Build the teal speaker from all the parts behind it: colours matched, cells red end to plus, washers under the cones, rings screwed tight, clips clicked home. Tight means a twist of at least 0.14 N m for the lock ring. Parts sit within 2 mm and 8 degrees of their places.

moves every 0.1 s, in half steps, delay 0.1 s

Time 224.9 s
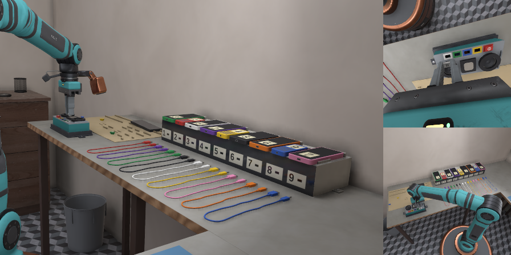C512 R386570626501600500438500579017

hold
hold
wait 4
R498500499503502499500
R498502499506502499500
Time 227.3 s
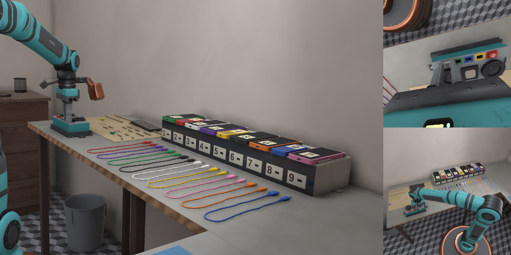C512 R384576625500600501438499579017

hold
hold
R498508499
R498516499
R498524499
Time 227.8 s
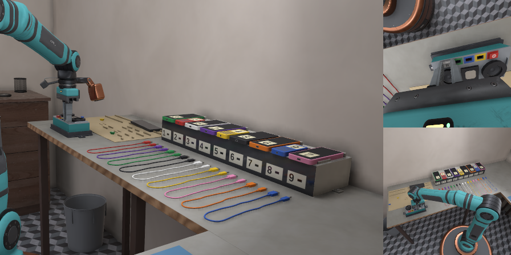C512 R384576626500600499438500579017

R498528499
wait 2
R498518499
R498508499
R498500499
R498492499
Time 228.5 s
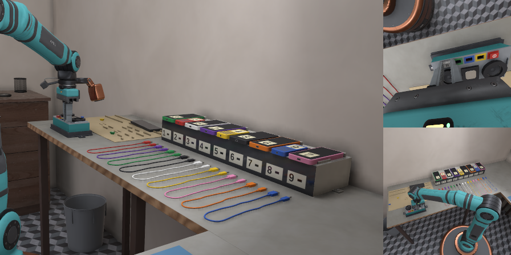C512 R384576626500600500438500579017

R498490499
hold
hold
hold
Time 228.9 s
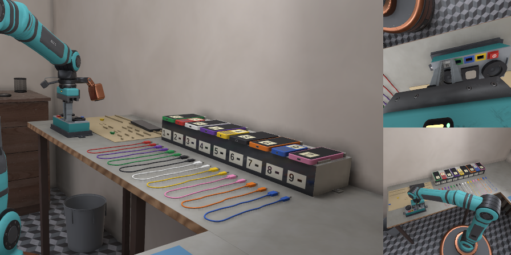C512 R384575626500600499438501579017

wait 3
R498498496
R498502496502500501510
R498502499502500501506
hold
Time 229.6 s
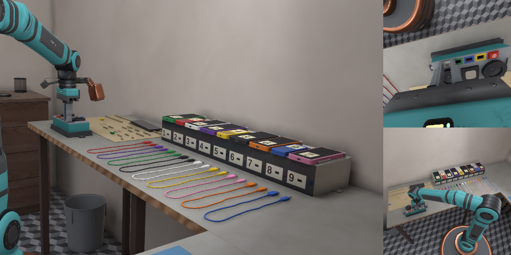C512 R384576626500600500438500579017

R498498499
hold
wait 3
R498482499
R498466506
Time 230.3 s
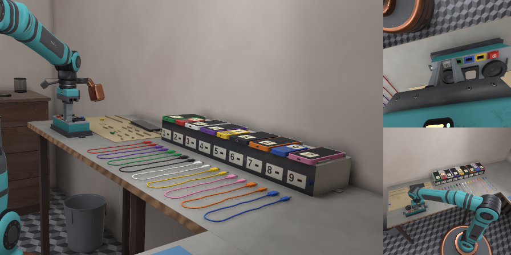C512 R384576626500600500438500579023

R494450534500504500500
R491450568498506499505
R488470607498508499500
R487492630501510498500
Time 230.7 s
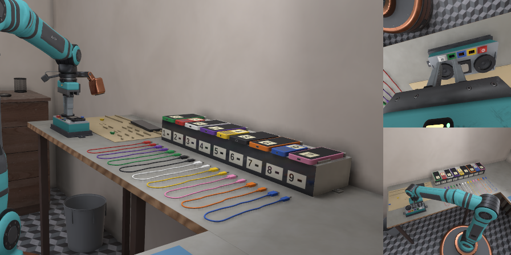C512 R384569631500600500440500580028

R484506645501512498500
R483510651501512498500
R483510651501512498500
R483510651503512499500
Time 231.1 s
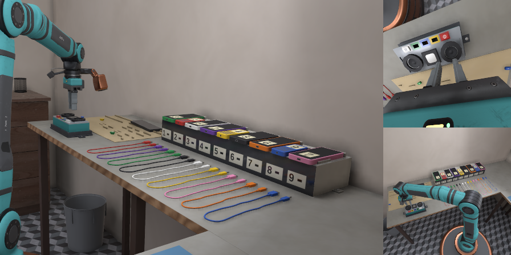C512 R381569656501600499445501584028

R484510649503512499500
R483510651501512498500
R486512650501512498500
R483512647501512498500
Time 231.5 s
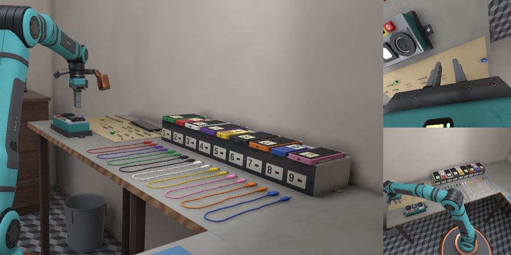C512 R378571684501600499452501588028

R485520629502512501500
R486530606502510501500
R492538567
R496536531
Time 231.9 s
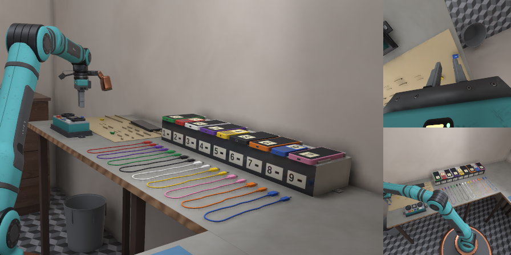C512 R376575709501600499458501591028

R498522506
hold
R498500499
hold
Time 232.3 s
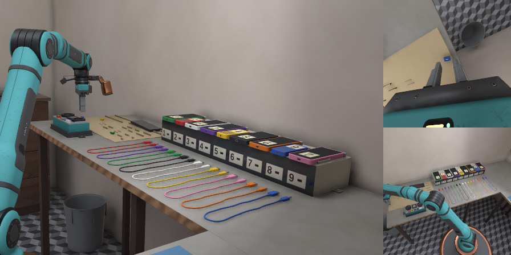C512 R375580713501600500459501591028

hold
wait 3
R499510497
R501524496501500503500
R502534497
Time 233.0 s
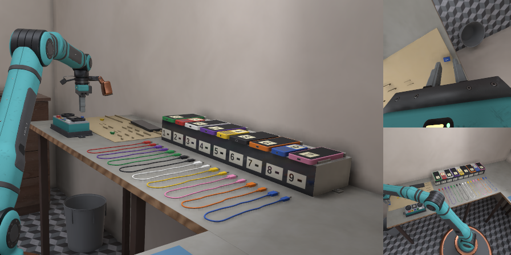C512 R375581713501600500459501591028

R501532498
R499522497
R497512498
hold
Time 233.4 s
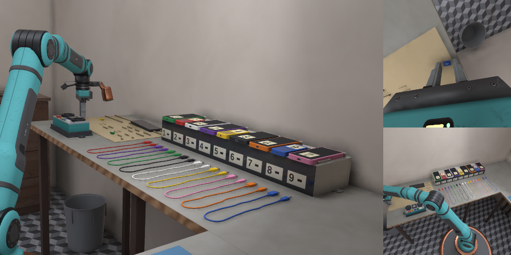C512 R375587713500600500459500591028

hold
hold
R499498497500500500480
hold
hold
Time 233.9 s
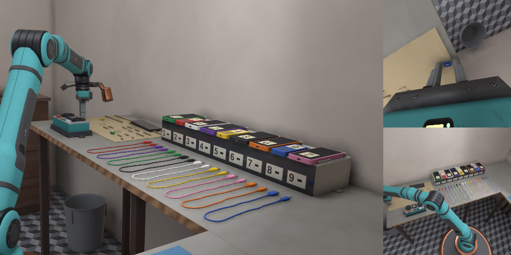C512 R375588713500600500459500591026

hold
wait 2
R498482499
R499462497
R499428494
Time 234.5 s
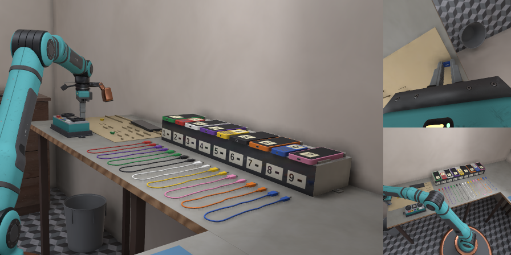C512 R375587713500600500459500591017

R498404484
R498408451500496500500
R500428416500492500500
R500458379500488500500
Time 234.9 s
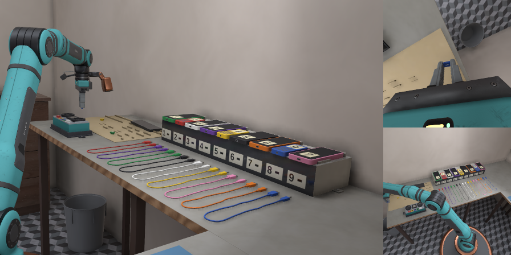C512 R375574710500600500459500591017

R501478360500488500500
R500494350500486500500
R501496345500486500500
R501496345500486500500
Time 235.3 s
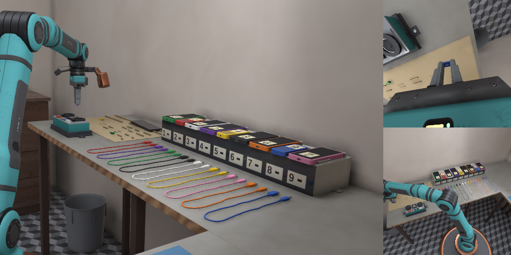C512 R376569687500600500452500588017

R501496345498488499500
R501496348498488499500
R502496351498486499500
R500496364500488500500
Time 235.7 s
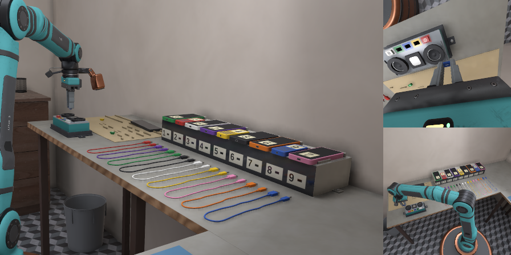C512 R376569659500600500445500583017

R500500386500490500500
R500512423
R500522457498496499500
R499520483
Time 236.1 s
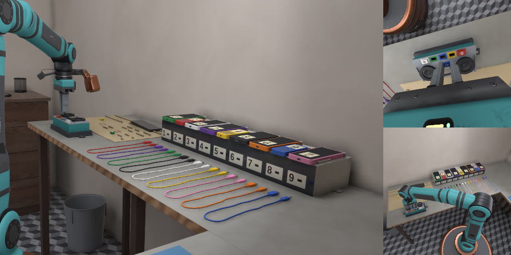C512 R377569638500600501439499580017

hold
hold
hold
hold
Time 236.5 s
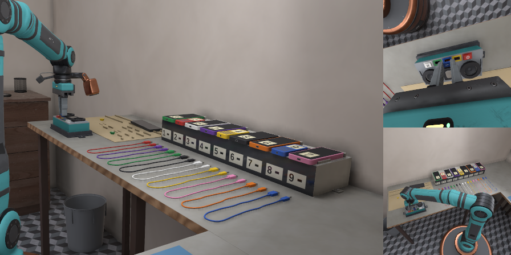C512 R377572636500600500439500579017

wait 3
R499500497503500499500
R498502499506500499500
R497506498512500496500
R498510499518498495500
R498510499518498495500
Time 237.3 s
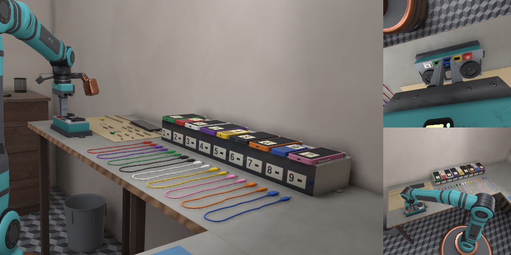C512 R377573636501600503439498579017

R498508499512500496500
R498504499
R499504497503500499500
hold
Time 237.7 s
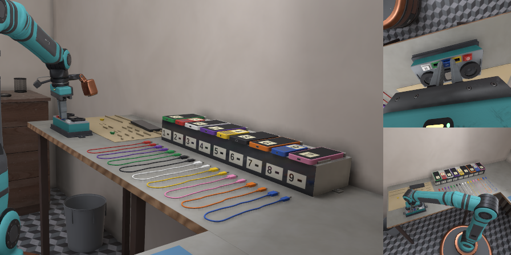C512 R376575636504599511439494579017

R499500494
R498500492
hold
R497500493493500503500
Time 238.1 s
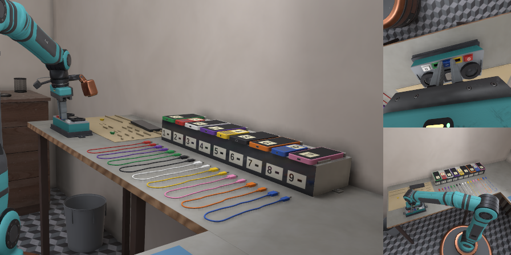C512 R377575636504599512438493578017

R498500496485500505500
R498502499480500506500
R498500499481500507500
R498498499487500506500
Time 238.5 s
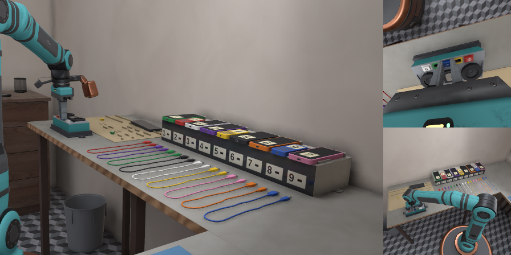C512 R377575636502600507438496579017

R498498499
hold
hold
R498508499
R498516499
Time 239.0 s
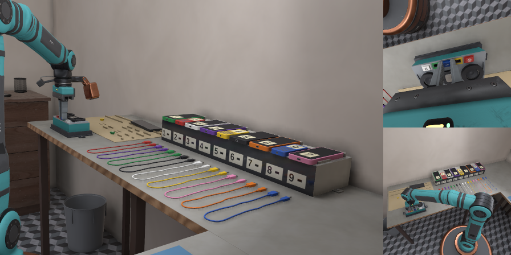C512 R377576636499600500438500579017

R498524499
R498528499
R498528499
hold
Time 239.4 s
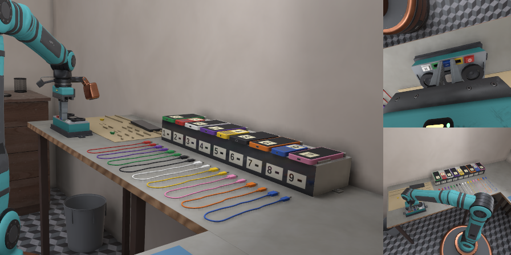C512 R377576636500600500438500579017

R498518499
R498508499
R498500499
R497492498
R497490498
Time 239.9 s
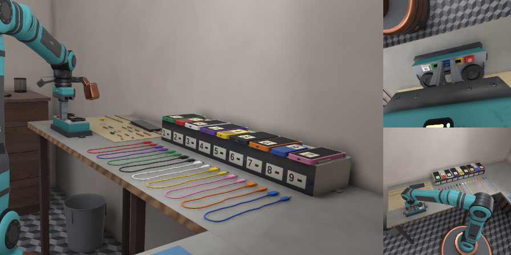C512 R377576636499600500438500579017

hold
hold
hold
hold
hold
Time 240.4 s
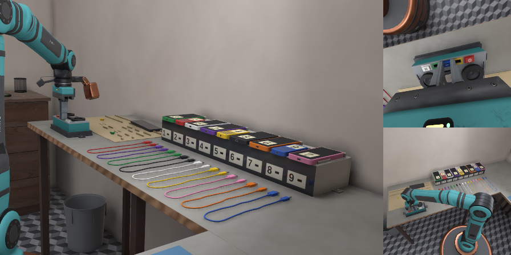C512 R377576636499600500438500579017

hold
R499496497
R499498497500500500510
R499500497500500500506
hold
R498498499
hold
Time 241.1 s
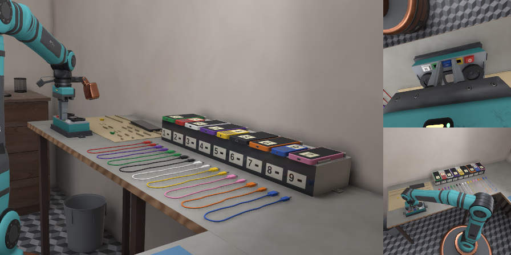C512 R377576636499600500438500579023

hold
R500482500500502500500
R503466507500504500500
R511452534498516499500
R521452564498528499500
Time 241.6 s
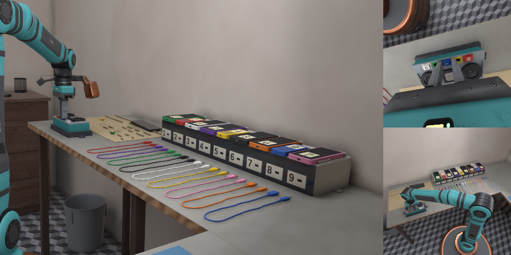C512 R377574637499600500439500579023

R534470601497544501500
R542492623497552501500
R549510637494560501500
R550514643496562499500
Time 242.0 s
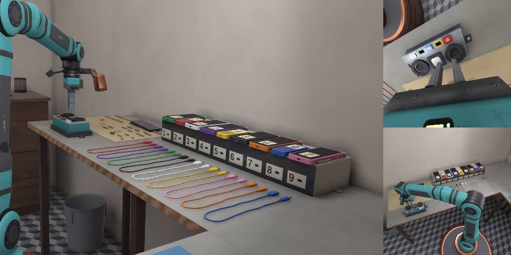C512 R382568652499600498459501591023

R550512643496562499500
R550512643496562499500
R550512643494562498500
R548514639495560497500
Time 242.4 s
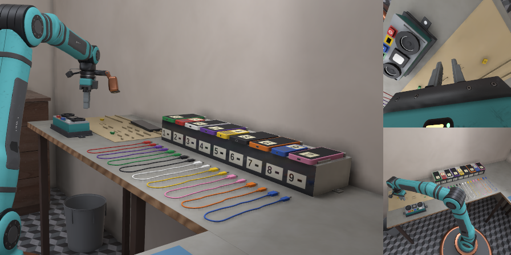C512 R390570675498600496492504600023

R542522623495552497500
R535532599497542498500
R522538562498528499500
R511538531
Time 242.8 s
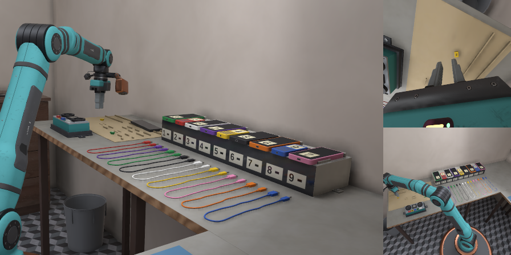C512 R399575702497600492531508595023

R500522507
hold
R498500499
hold
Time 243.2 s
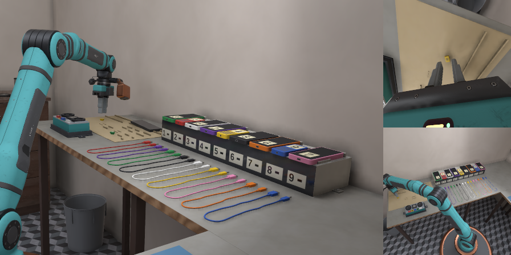C512 R401580706496600492537508593023

hold
hold
R499496497500502500500
hold
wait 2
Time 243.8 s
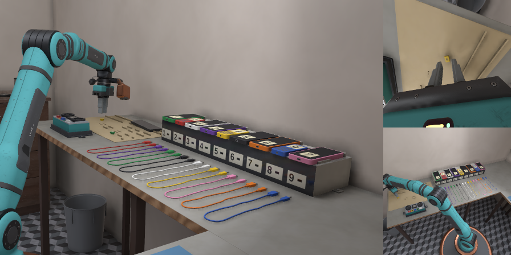C512 R401580706496600492537508592023

R498502496504498498500
R498506496507498497500
R497518493510498495500
R499526494513498494500
R499530494
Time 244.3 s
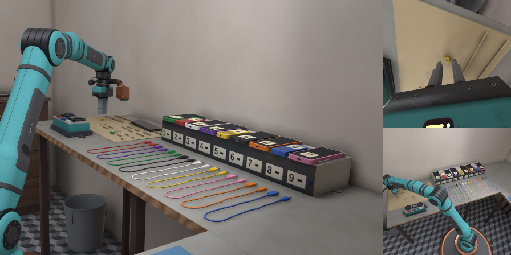C512 R401582706498600496536505593023

R499524497
R498516499
R498510499
hold
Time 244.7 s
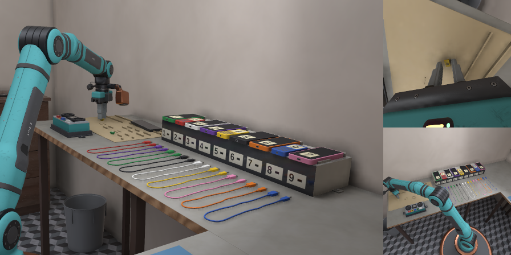C512 R401587705500600500536500593023

R499498497501500498500
hold
R499496497500500500477
R499496497500500500500
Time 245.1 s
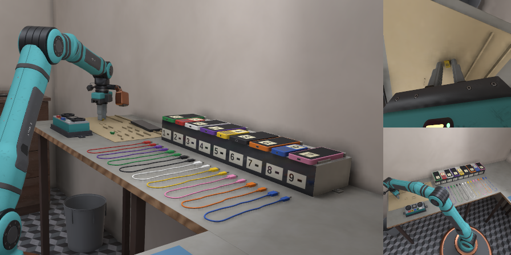C512 R401588705500600500536500593023

hold
hold
hold
hold
R498482496
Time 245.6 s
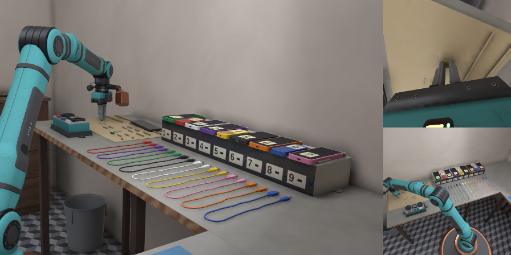C512 R401588705500600500536500593011

R495466492500502500500
R486442470500508500500
R473432442500514500500
R457436408500522500500
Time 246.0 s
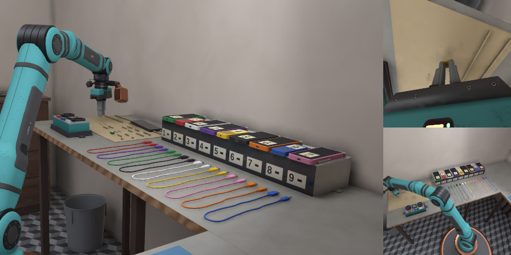C512 R399582703500600500538500592011

R448450382500526500500
R442464369500530500500
R440468365500532500500
R439470363500534500500
